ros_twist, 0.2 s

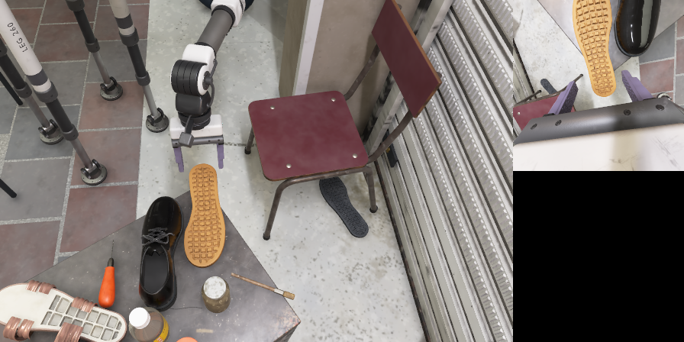R 693 -91 582, 22 -22 -95, -69 -73 1, 81. Camera 1094 -413 1388, -31 42 -86, 77 63 3

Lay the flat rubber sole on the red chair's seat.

twist: {linear: {x: 0.052, y: -0.040, z: -0.163}, angular: {x: 0.00, y: 0.00, z: 0.00}}
gripper: {position: 0.081}
